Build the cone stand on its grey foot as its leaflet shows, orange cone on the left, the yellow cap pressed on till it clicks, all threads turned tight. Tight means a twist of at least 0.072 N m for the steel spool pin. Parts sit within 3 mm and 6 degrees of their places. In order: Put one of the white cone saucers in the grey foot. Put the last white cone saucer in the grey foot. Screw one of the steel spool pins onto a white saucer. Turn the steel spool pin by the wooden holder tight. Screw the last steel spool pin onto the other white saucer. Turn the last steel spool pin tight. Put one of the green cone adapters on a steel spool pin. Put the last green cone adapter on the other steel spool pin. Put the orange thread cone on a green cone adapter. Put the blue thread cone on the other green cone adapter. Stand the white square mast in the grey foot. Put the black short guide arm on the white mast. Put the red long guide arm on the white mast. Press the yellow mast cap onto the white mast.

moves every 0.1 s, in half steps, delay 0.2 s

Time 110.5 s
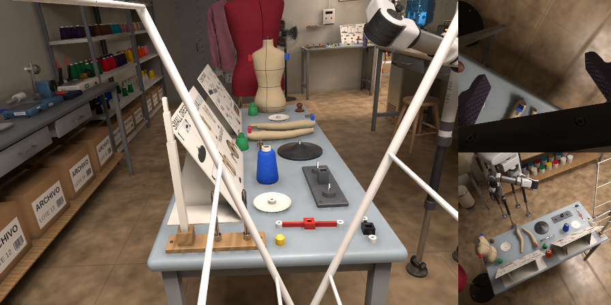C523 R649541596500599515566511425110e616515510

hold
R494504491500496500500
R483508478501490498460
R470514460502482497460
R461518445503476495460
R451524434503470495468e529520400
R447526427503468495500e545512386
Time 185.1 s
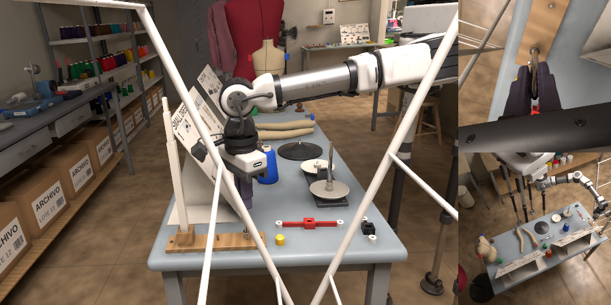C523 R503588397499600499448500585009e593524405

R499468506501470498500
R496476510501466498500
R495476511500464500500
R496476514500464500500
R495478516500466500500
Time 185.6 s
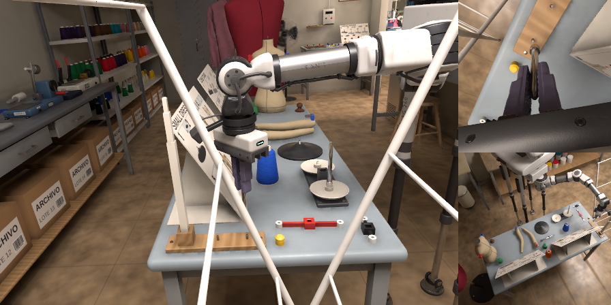C523 R503580399499600500431500572009e592519407

R494476517498466499500
R493474519498466499500
R492474524500468500500
R492476524500474500500e493494507
R493480522500482500500e493504503
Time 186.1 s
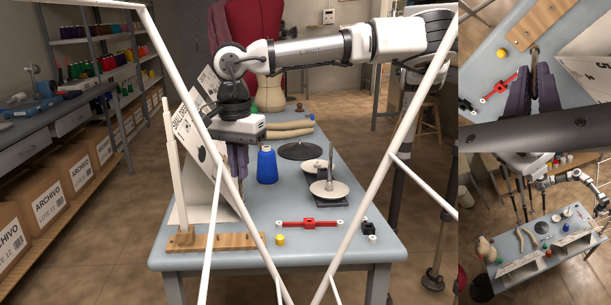C523 R501574403500600499412500547009e590514410

R494486517501488498500e494510501
R496492510501492498500
R498496503
hold
hold
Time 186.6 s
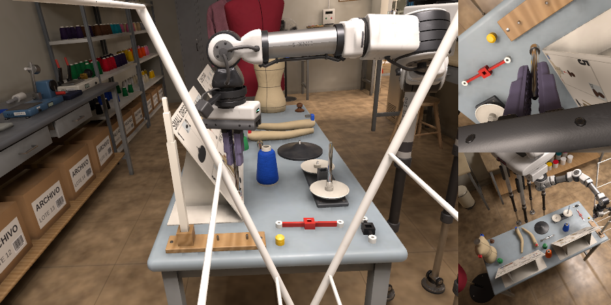C523 R500570407500600500406501535009e589515410

B496498500
B488494500
B476489500
R503494502499500502500 B464483500
B453478500
B445474501
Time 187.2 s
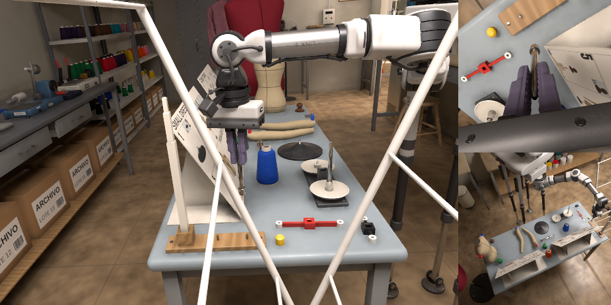C523 R507570413500600500406501535009e596515417

B441472501
B440472501
B443473500
B448475500
B455479500
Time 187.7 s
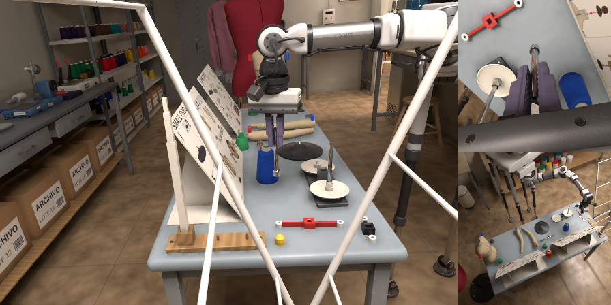C523 R529570432500600499406500535009e621515437

B465484500
R498502499 B478490500
B491495500
hold
hold
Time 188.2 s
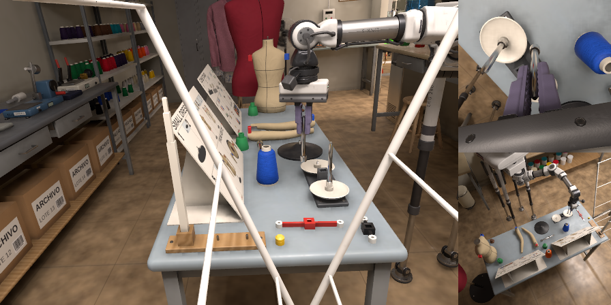C523 R545569446500600499406500535009e634515449

hold
hold
hold
hold
R503498507500492500500
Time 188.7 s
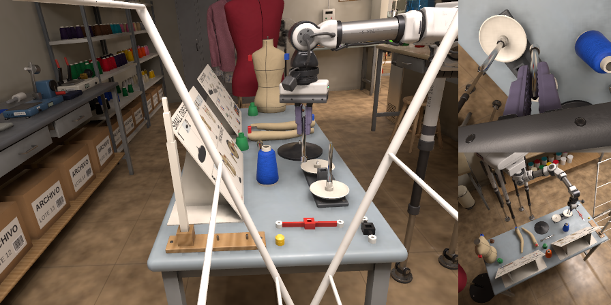C523 R544570445500600499406500535009e633515449

R508498514500484500500
R514498523500476500500
R518498528500470500500e515498491
R521496534500464500500e517506487
R523496535501462498500
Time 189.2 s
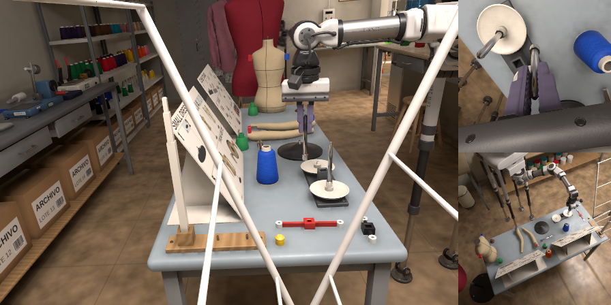C523 R547569451500600499401500517009e636513448

R523496538501460498500e519496493
R524496541500460500500e516506489
R526502542500460500500e519506488
R524506541502460501500e517500492
R523506538502460501500e514510490
